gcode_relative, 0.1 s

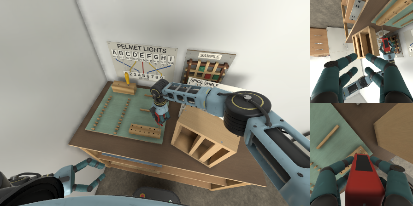R 493 37 204, -3 -2 -100, -69 -73 3, 33, tips 20 -23 129, 19 27 130, -19 23 130, -19 -25 131. L 181 220 293, 42 -81 -41, 91 39 17, 18, tips 19 17 131, 19 -17 131, -19 -17 131, -19 16 131. Base. Head 8 52. Camera 127 13 806, 61 8 -79, 14 -99 0

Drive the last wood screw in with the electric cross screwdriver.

T1 G91 G1 X-0.2 Y-0.1 Z-0.7 A0.0 B0.0 C0.0 S18.1
